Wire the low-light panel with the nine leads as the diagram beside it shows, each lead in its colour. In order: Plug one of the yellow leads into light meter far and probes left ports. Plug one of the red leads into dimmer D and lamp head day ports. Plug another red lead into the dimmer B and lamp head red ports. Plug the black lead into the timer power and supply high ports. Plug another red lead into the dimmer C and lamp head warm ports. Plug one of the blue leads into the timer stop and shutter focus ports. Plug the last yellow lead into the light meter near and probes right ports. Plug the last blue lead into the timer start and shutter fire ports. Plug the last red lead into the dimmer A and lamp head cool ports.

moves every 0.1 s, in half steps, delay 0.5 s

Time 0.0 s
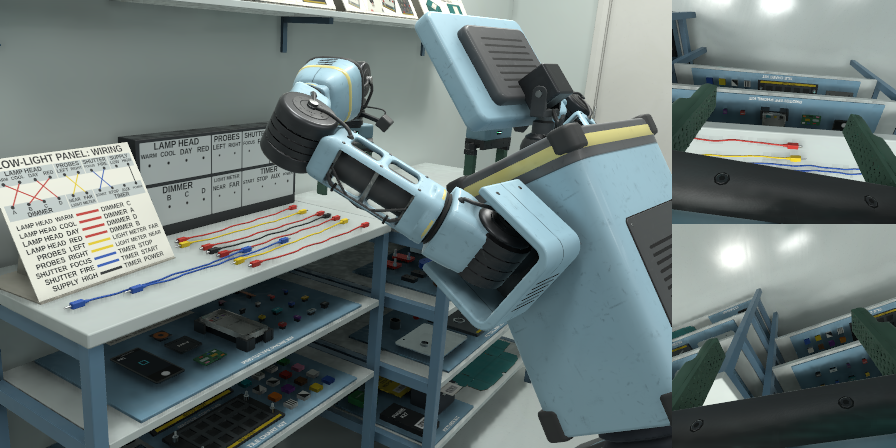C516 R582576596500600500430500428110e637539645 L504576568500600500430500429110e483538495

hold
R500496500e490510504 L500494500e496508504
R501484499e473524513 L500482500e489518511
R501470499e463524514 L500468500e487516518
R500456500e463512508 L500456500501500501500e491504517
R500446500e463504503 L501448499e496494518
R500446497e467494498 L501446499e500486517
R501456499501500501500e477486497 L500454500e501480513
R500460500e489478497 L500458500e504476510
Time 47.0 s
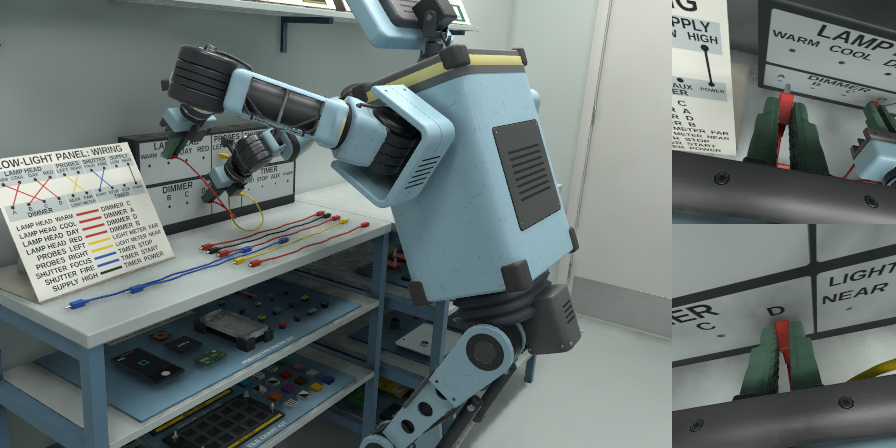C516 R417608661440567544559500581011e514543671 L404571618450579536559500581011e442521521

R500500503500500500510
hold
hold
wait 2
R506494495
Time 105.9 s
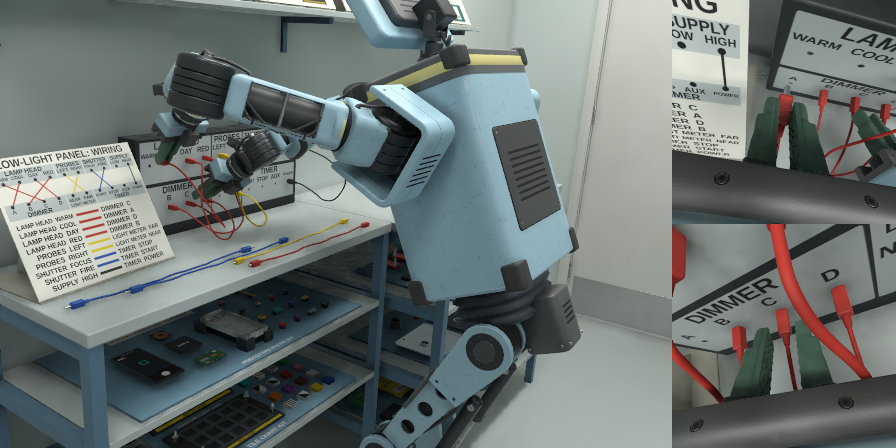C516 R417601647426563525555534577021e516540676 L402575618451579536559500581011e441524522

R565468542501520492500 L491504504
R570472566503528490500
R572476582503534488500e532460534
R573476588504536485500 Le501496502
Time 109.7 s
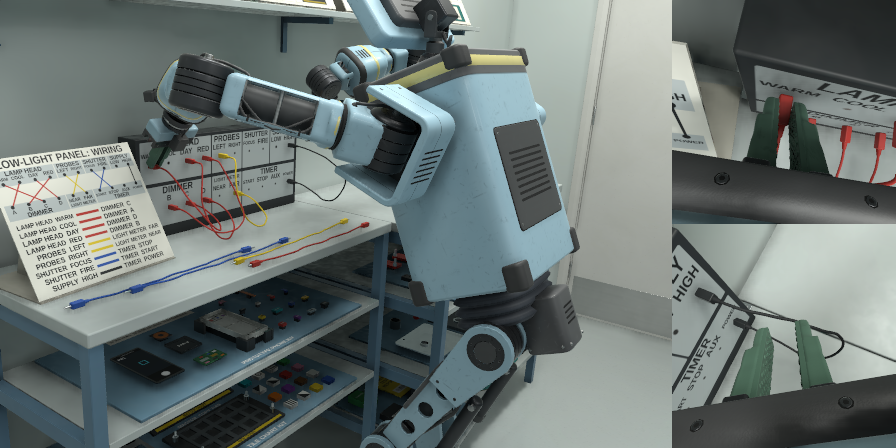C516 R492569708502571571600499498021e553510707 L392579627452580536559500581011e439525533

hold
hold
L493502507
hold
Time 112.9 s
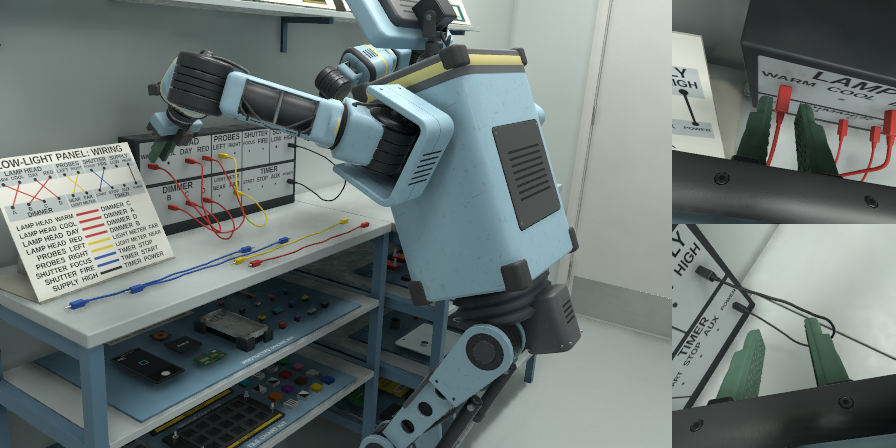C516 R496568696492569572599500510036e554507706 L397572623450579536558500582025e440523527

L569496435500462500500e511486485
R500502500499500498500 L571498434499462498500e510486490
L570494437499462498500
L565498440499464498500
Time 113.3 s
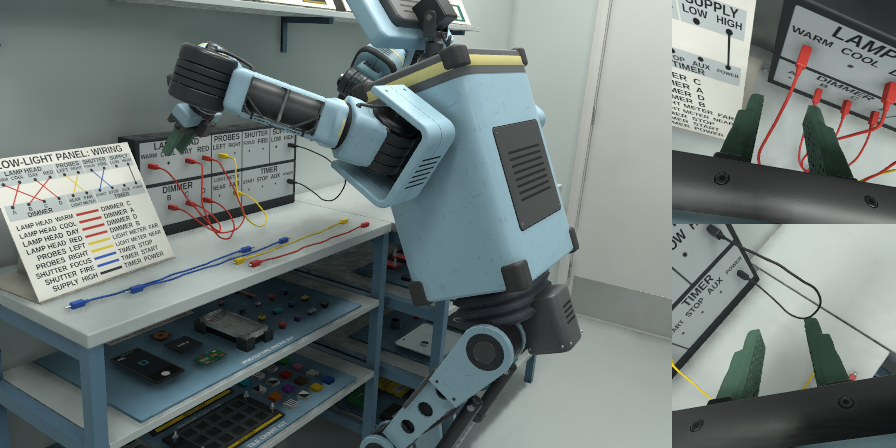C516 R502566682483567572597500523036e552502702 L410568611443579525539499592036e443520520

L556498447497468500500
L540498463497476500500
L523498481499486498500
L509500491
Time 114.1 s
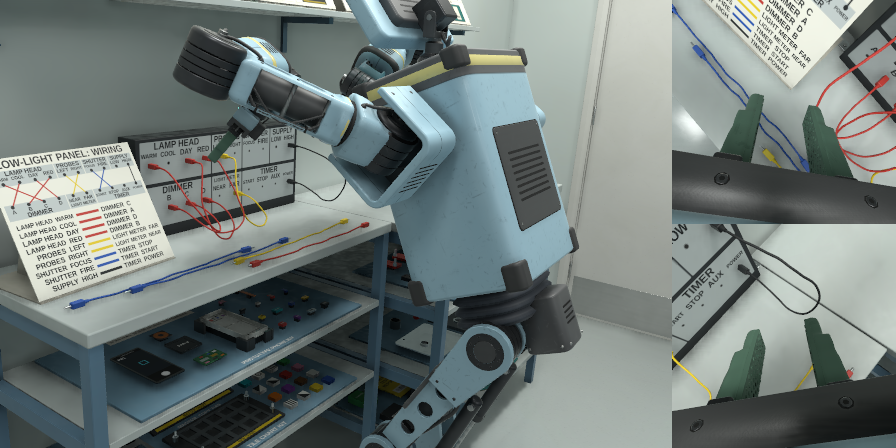C516 R502566681482567572597500524036e552503702 L435566588438578497494499600036e446514517

B500502500
B500506500
B500510500
B500514500
B500518500
B500522500
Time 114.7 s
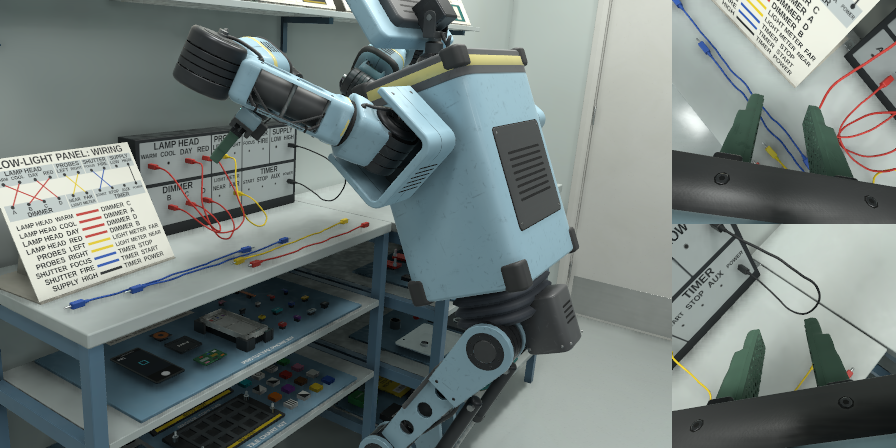C516 R502566681482567572597500524036e551503701 L435566588438579496493500600036e446515516

B500525500
B500527500
B500529500
B501532500
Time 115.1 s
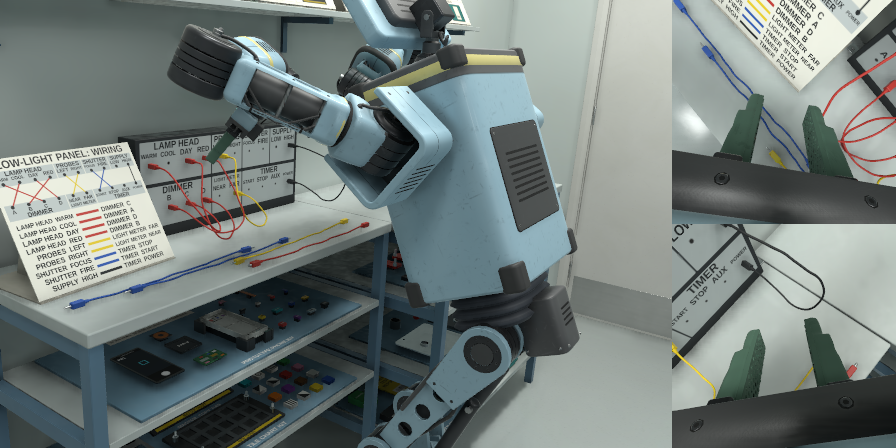C516 R500566678482567572597500524036e549503698 L433566585438579496493500600036e444515513

L500500500 B501534500
B500536499
B500537499
B500537500
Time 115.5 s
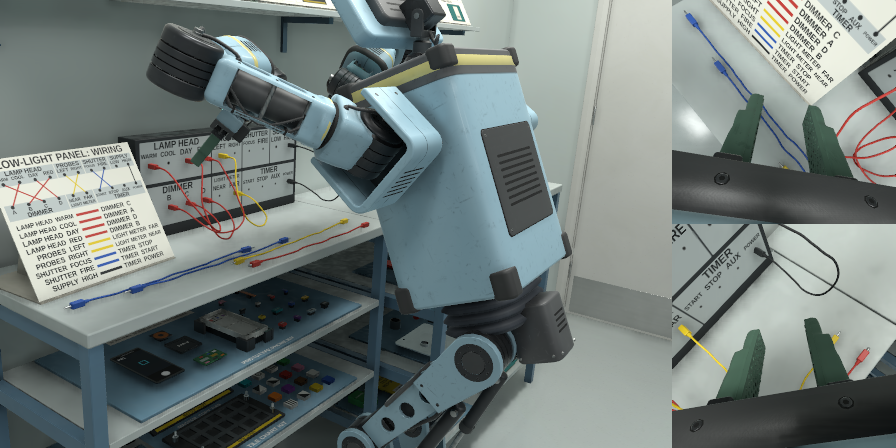C516 R493566668482567572597500524036e541503687 L425566575438579496493500600036e435515502

B500537500
B500537500
B500537500
B500536500
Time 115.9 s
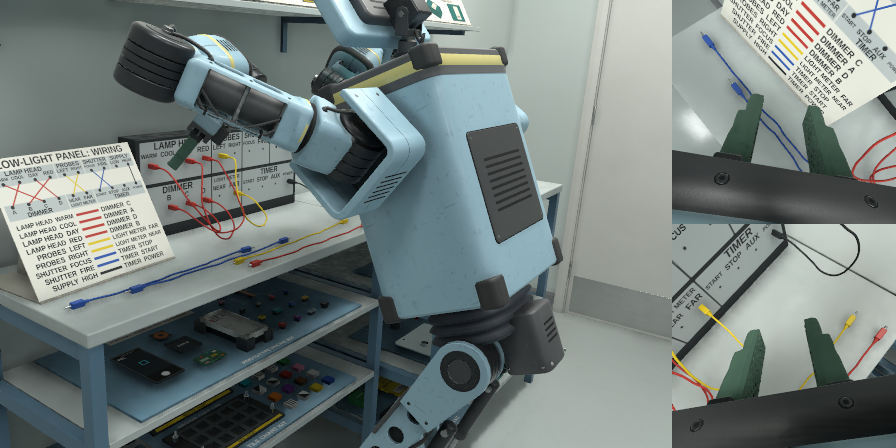C516 R484566656482567572597500524036e532503674 L416566563438579496494500600036e426515489

B500534500
B500532500
R501500502 B500530500
B501527500
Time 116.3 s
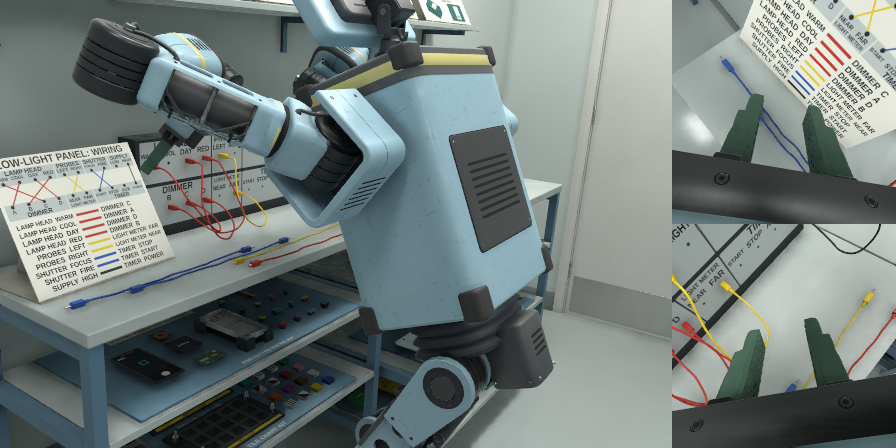C516 R474566642482567572597500524036e522503661 L407566549438579496494500600036e416514476

B501524500
B500521500
B500518500
B500514500
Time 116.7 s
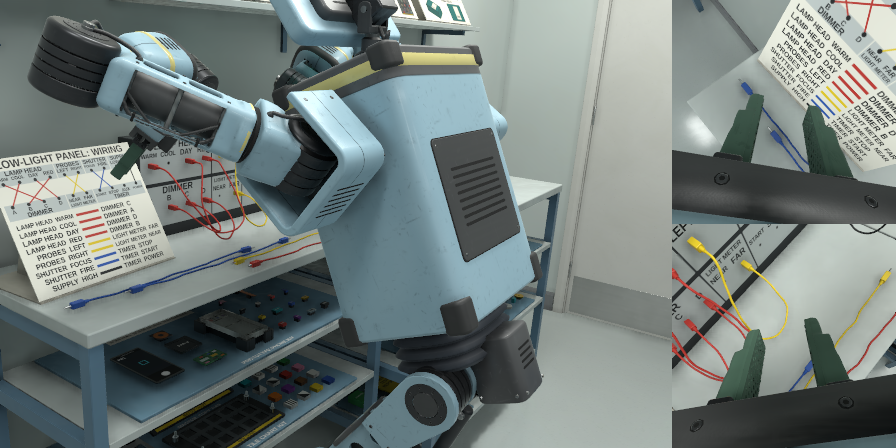C516 R466566631482567572597500524036e516503652 L399566538438579496494500600036e410515467

B500510500
B500506500
hold
hold
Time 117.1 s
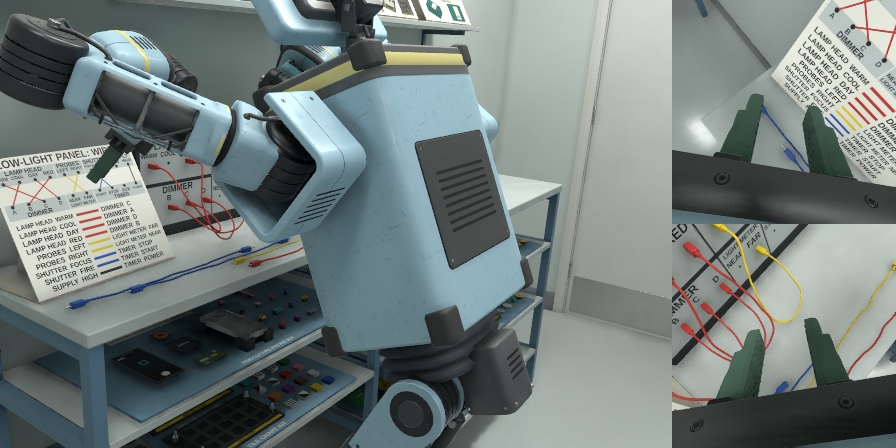C516 R459566622482567572597500524036e508503641 L391566529438579496494500600036e402515456

hold
hold
hold
R499506496500506500500e490496490 L500506497500494500500
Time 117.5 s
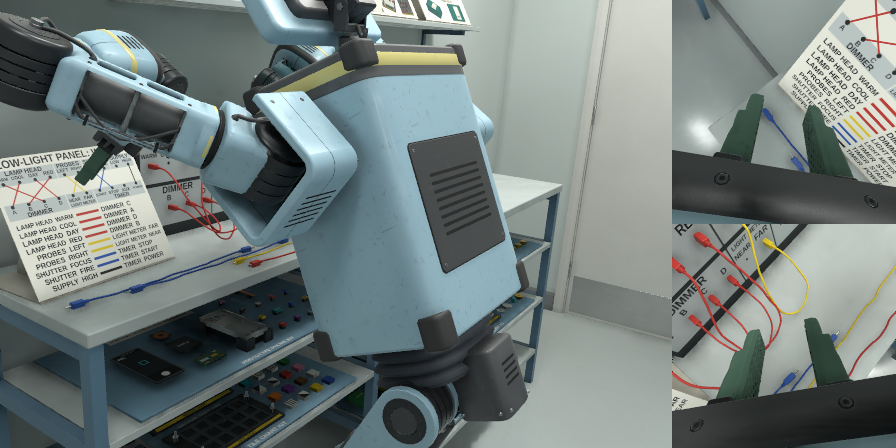C516 R457566619482567572597500524036e506502639 L389566525438579496494500600036e400515454

R500516490500512500500e478492476 L504514495500488500500
R499526481500522500500e463490463 L504526492500478500500
R498534474500530500500e451488447 L506536488500470500500
R498540470500536500500e445494441 L507540485500464500500
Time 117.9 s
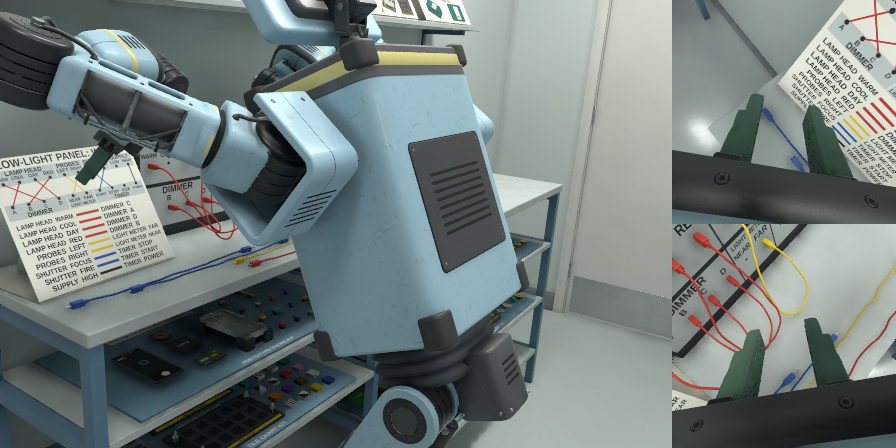C516 R457566619482567572597500524036e506503639 L389566526438579496494500600036e400514454

R496544468500538500500e443512450 L507542485499462498500
R498546470500536500500e448522456 L508544487499462498500
R497548472498536501500e455516451 L507546490500464500500
R493552480498534501500e459522461 L501550494500466500500
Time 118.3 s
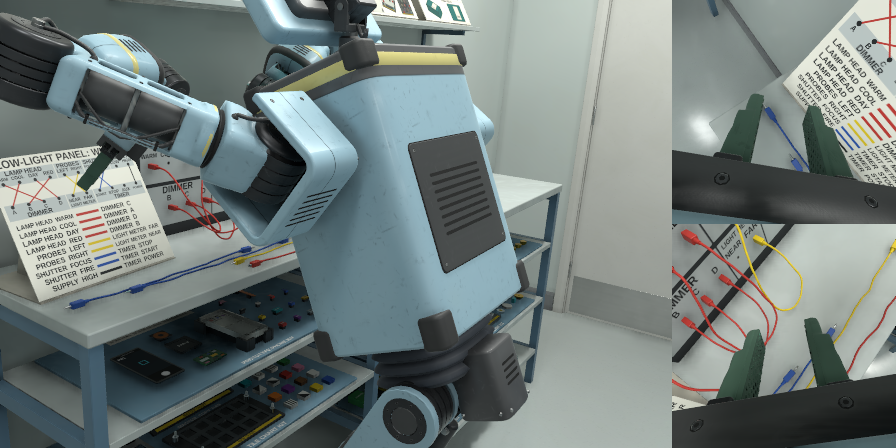C516 R457570616492567574599500512036e499500631 L390570524439579488481500598036e399515459

R489560491500530500500 L494558499500470500500
R485570503500526500500 L488568507500474500500
R482574513498524501500 L482574513500476500500
R482576516498522501500 L481576514500476500500
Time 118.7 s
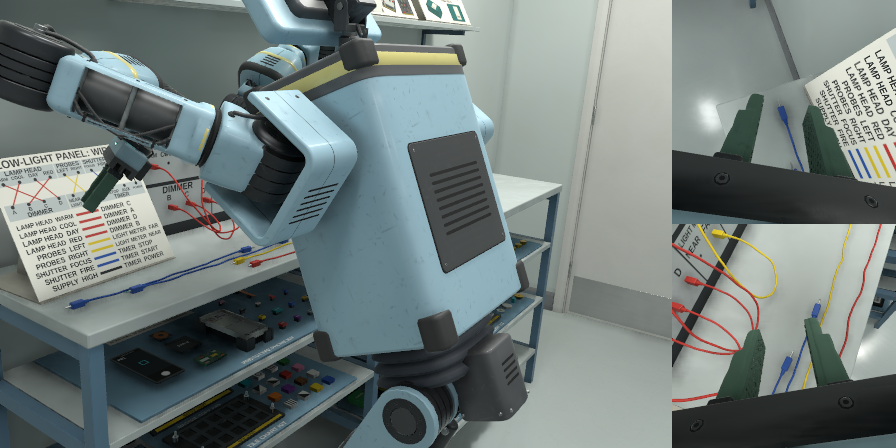C516 R456580609513567573599500483036e487504620 L392580521445579472454500589036e396518467

R482576513500522500500 L482574513500478500500e491540539
R484572512500520500500 L482572513500478500500e493534535
R484564512500518500500 L484566512500480500500
R489546508501514502500 L490548510502486499500
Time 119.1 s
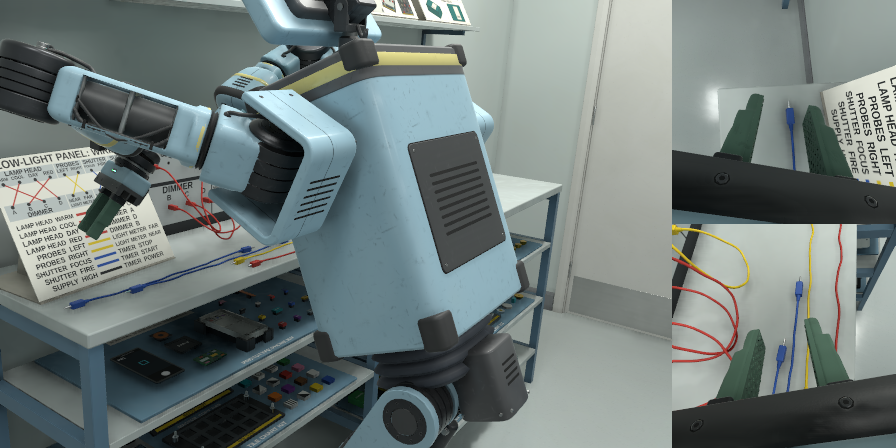C516 R454594608529567569592500461036e479515617 L390594522453579460435500576036e393526475

R494528505500508503500 L494530505500492500500
R497512502498504501500 L497512502501496502500
hold
hold
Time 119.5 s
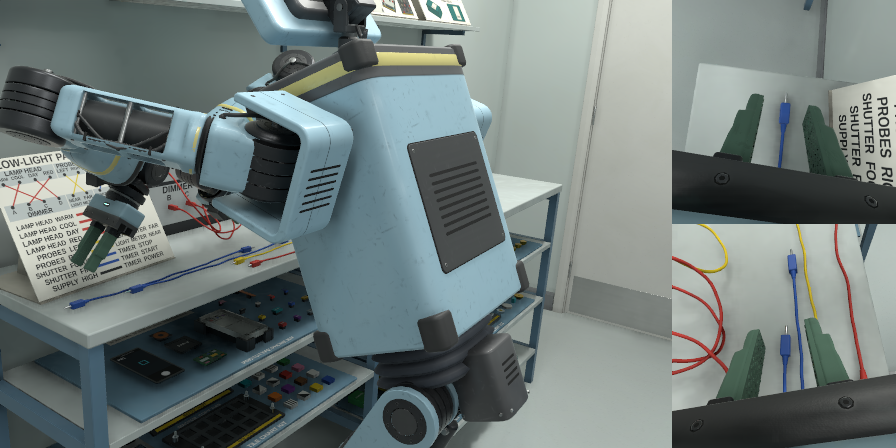C516 R450610611540567563584500446036e474529616 L386610525461579452423500563036e391534484

hold
R504506505500504500487 L498508497500500500487
R508514507500510500500 L496518495
R509522509500512500500 L495526494500502500500
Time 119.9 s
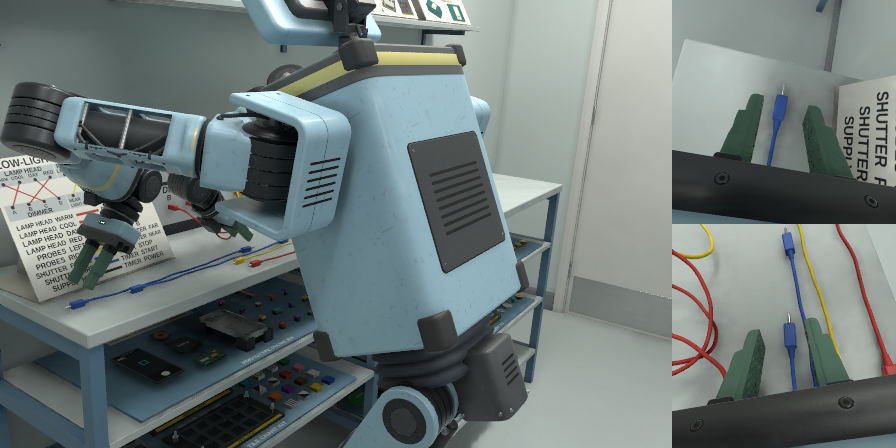C516 R448616612544567560581500441036e473533616 L385616526464579450419500559036e391537486

R507526510501512502500 L495528494
R504526505 L498526497
R501520502500502500500 L500522500
R502514499 L500516500
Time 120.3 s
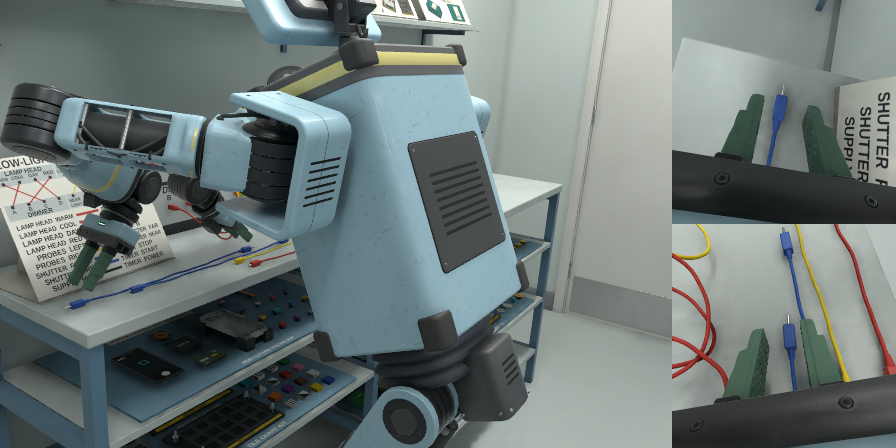C516 R449617613546567558579500438023e473534617 L384618525464579450419500559023e391538485

R500508500 L500508500
L500502500
hold
R500502500500500500477 L500502500500500500477
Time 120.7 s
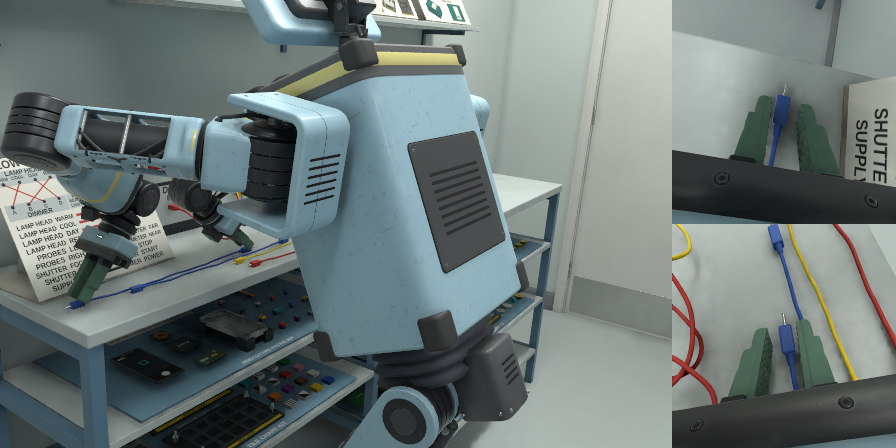C516 R450622614549567556575500434023e473538618 L384624524463579450419500559023e391542486

hold
hold
hold
hold
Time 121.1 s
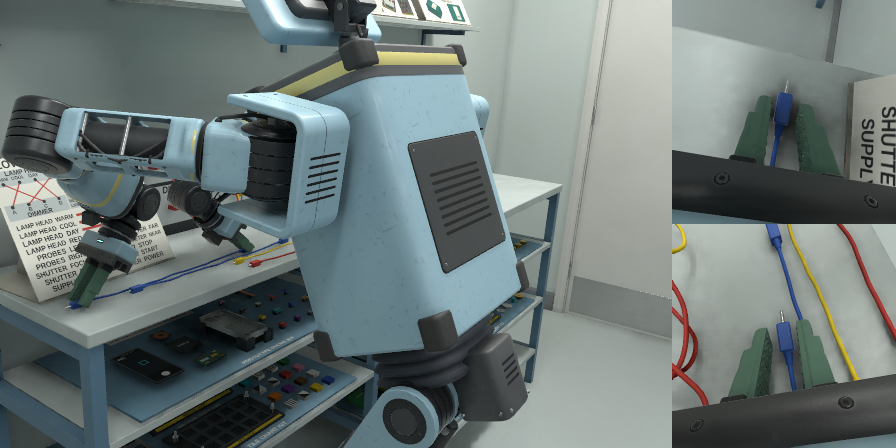C516 R450623614549567556575500434023e473539618 L384624524463579450420500559023e391542486

hold
R497494500 L498494501
R497484500 L498484501
R498466497 L501466504
R498450494 L504450505e502470496
R496450495 L505450504e502466493
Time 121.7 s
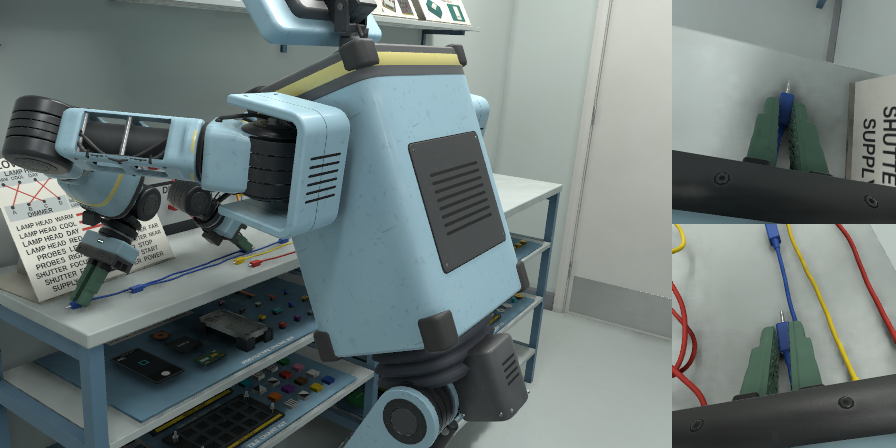C516 R450623614549567556575500434011e473539617 L384625524463579450419500559011e391542486

R498460497 L505458504e502472493
R499476498 L502478503
hold
hold
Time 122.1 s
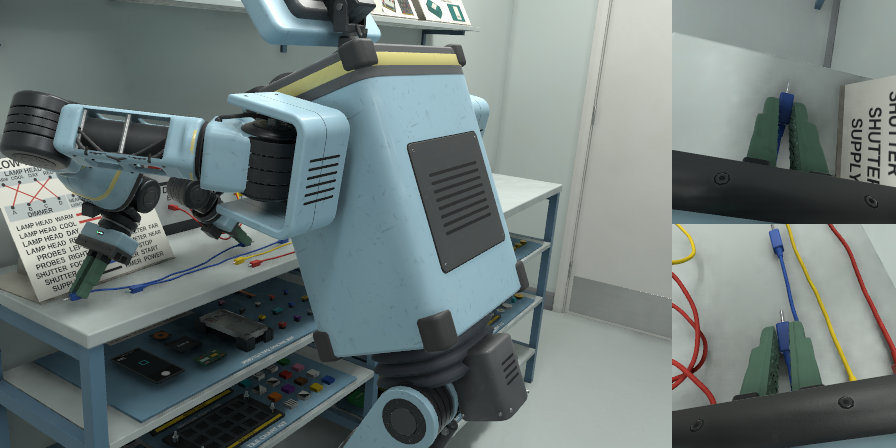C516 R450616613549567556575500434011e473535618 L384618525463579451420500559011e391538485

hold
L500498500
hold
hold
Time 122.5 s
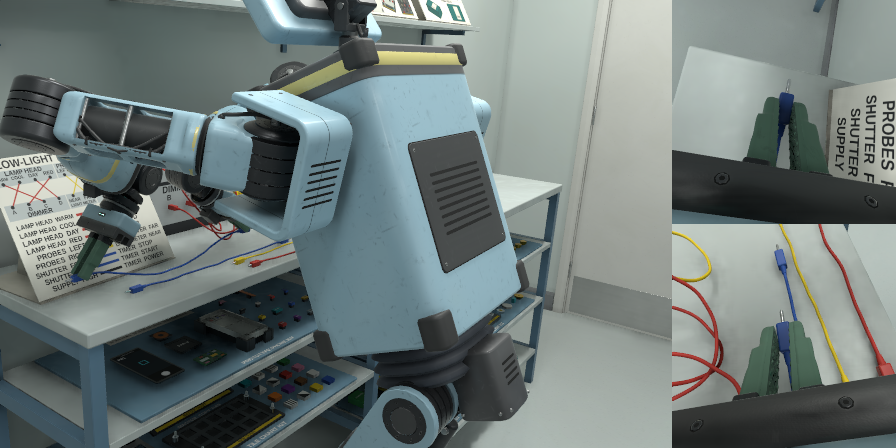C516 R449611613549567556575500434011e474531618 L385612526463579450420500559011e391535484

hold
B500497500
B500494500
B500490500
B500486500
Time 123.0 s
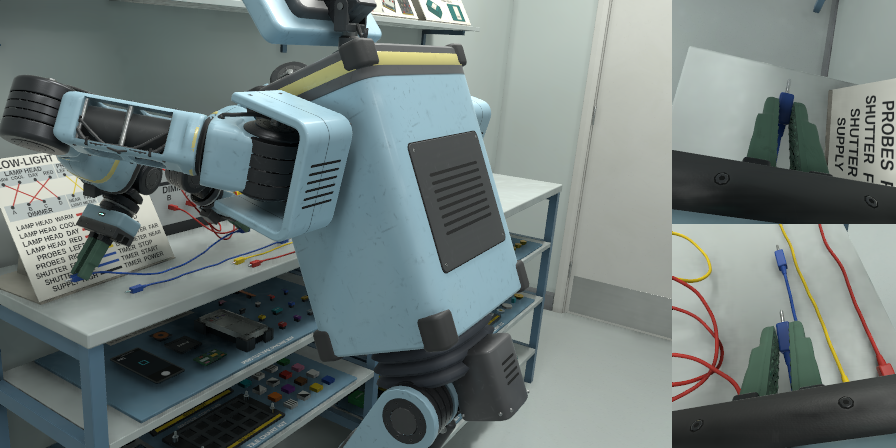C516 R449611613549567556575500434011e474531618 L385612526463579450420500559011e391535484

B500482500
B500479500
B500476500
B500473500
B500470500
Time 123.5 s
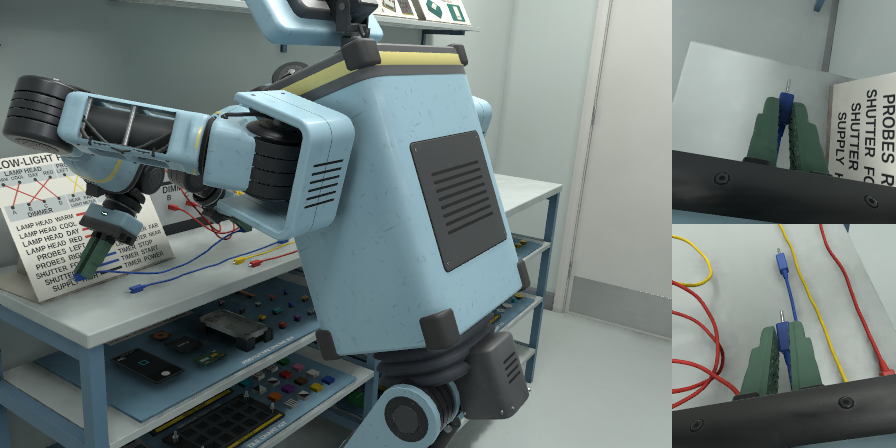C516 R451611615549567556575500434011e477531622 L386612528463579451419500559011e394535488

B499468500
B499466500
B500465500
B500464500
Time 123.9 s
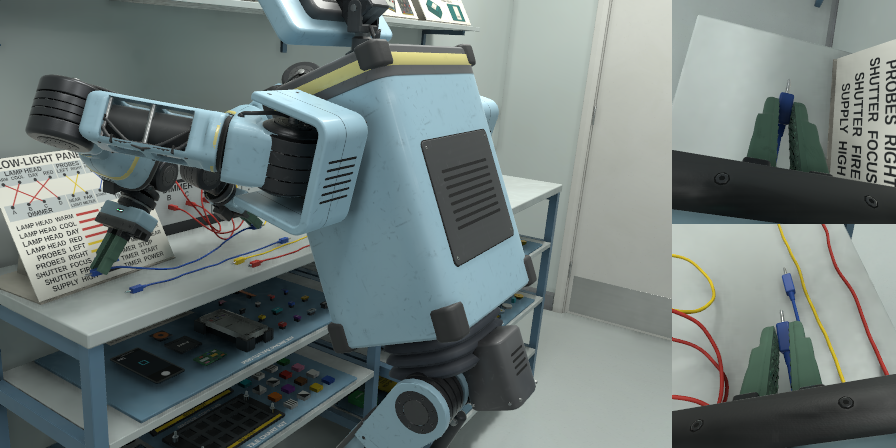C516 R457611623549567556575500434011e483531630 L392612536463579450420500559011e400535496

B500462500
B500462500
B500463500
B500463500
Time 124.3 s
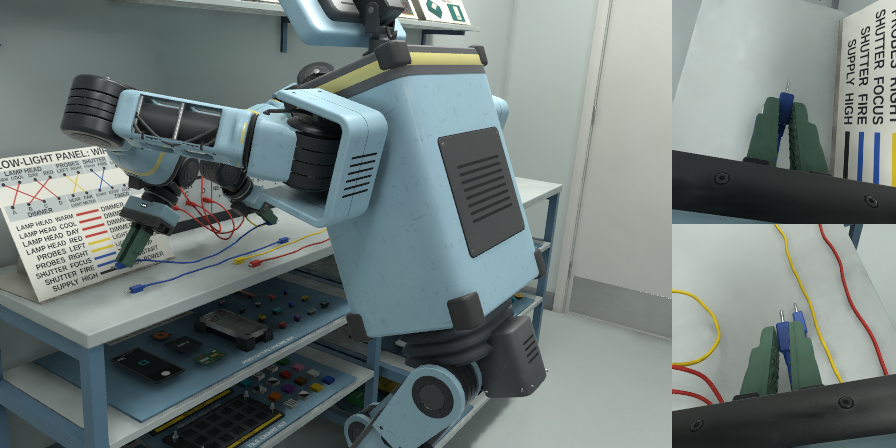C516 R466611635549567556575500434011e492531642 L401612548463579450420500559011e409535508

B500464501
B499465501
B499467500
B500469499
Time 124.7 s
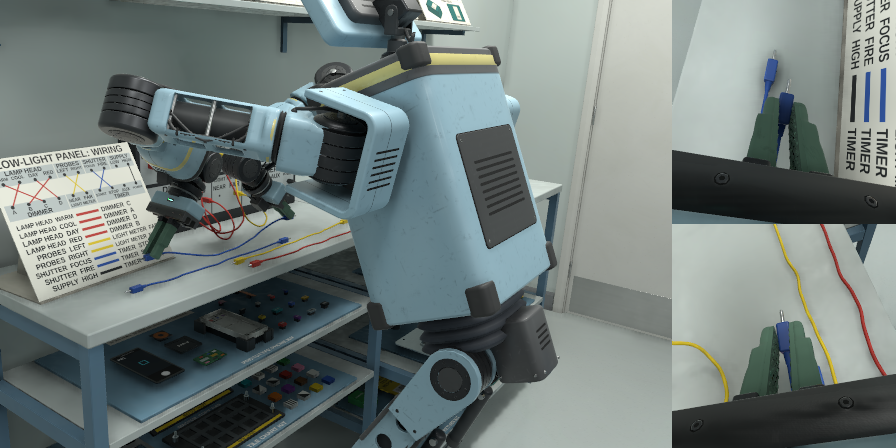C516 R476611649549567556575500434011e501531656 L411612561463579450420500559011e418535522

B500472500
B500474500
B500478500
B500481500
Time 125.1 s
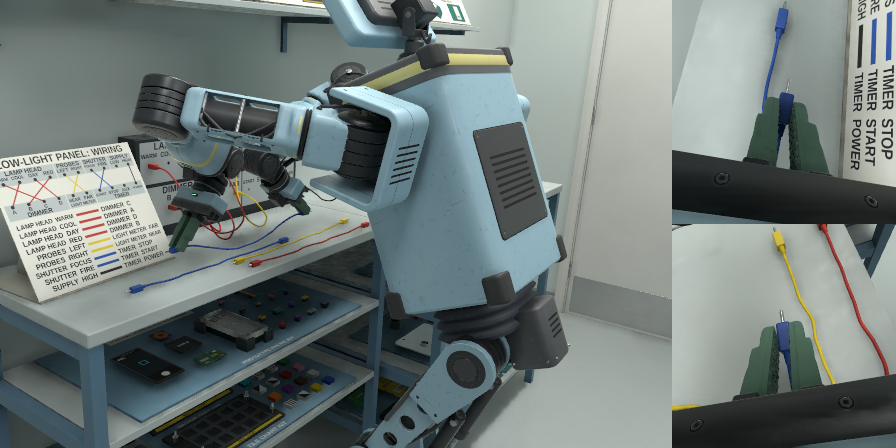C516 R485611661549567556575500434011e511531668 L420612574463579450419500559011e428535534

B500484500
B500488500
B500492500
B500496500
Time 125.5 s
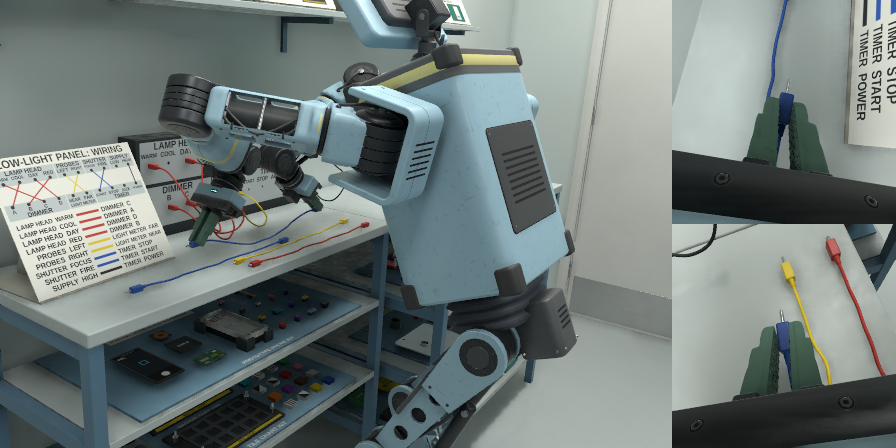C516 R491611670549567556575500434011e516531676 L427612583463579450419500559011e433535542

hold
hold
hold
hold
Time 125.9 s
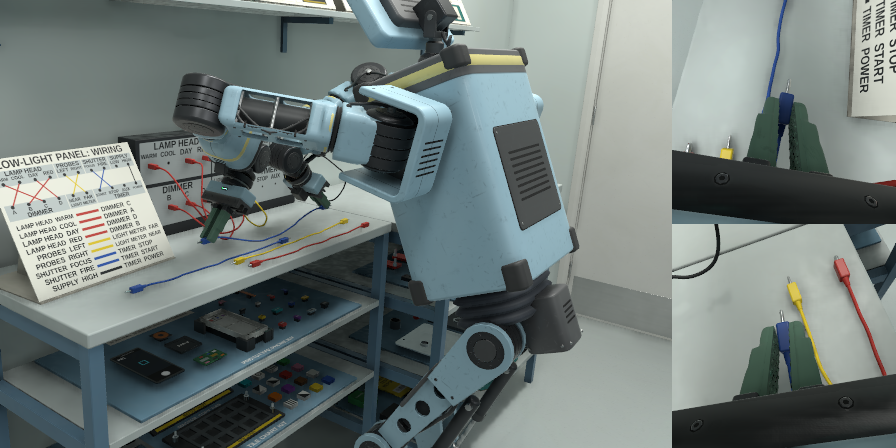C516 R496611676549567556575500434011e520531681 L431612589463579450419500559011e437535548

hold
R500496500500496500500 L504496502500504500500
R500492497500490500500 L506490505500508500500
R502488496500482500500 L511482509500516500500
